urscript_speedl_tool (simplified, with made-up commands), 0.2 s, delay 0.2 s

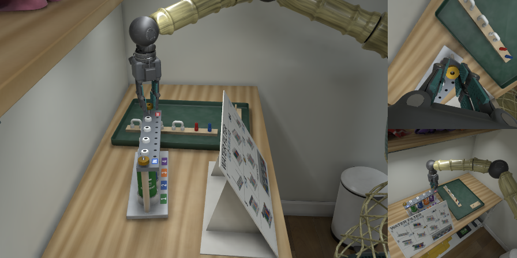R -147 549 1184, 0 100 0, 92 0 38, 25. Base. Camera 1557, 0 48 88, 100 0 0

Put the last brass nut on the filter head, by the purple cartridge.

speedl(in_tool([-0.002, 0.003, 0.025, 0.00, 0.00, 0.00]), a=5)
rq_move(254)
set_base([0.000, 0.000, 0.00])
